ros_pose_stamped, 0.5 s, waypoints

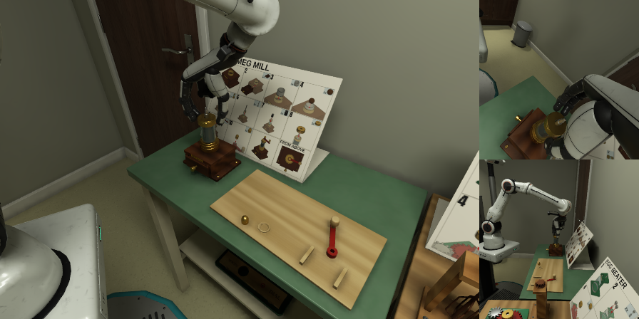R 518 256 171, 1 0 -100, -62 78 -1, 59, tips 21 26 176, 33 107 178, 9 107 178, -14 58 93, -31 56 84. Base. Camera 330 -362 513, 33 72 -61, 90 -43 -2
pose: {position: {x: 0.5180, y: 0.2559, z: 0.1713}, orientation: {x: -0.329, y: 0.944, z: -0.004, w: 0.003}}
gripper: {position: 0.0593}
thumb: {thumb_x: 0.0211, thumb_y: 0.0261, thumb_z: 0.1764}
index: {index_x: 0.0334, index_y: 0.1067, index_z: 0.1781}
middle: {middle_x: 0.0088, middle_y: 0.1067, middle_z: 0.1780}
ring: {ring_x: -0.0140, ring_y: 0.0576, ring_z: 0.0933}
little: {little_x: -0.0306, little_y: 0.0559, little_z: 0.0843}
base: {forward: 0.0000, left: 0.0000, turn_left: 0.000}

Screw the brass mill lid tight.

pose: {position: {x: 0.5176, y: 0.2558, z: 0.1712}, orientation: {x: -0.330, y: 0.944, z: -0.002, w: -0.001}}
gripper: {position: 0.0307}
thumb: {thumb_x: 0.0221, thumb_y: 0.0471, thumb_z: 0.1734}
index: {index_x: 0.0325, index_y: 0.0948, index_z: 0.1763}
middle: {middle_x: 0.0088, middle_y: 0.0948, middle_z: 0.1754}
ring: {ring_x: -0.0140, ring_y: 0.0576, ring_z: 0.0894}
little: {little_x: -0.0296, little_y: 0.0559, little_z: 0.0813}
base: {forward: 0.0000, left: -0.0002, turn_left: 0.000}
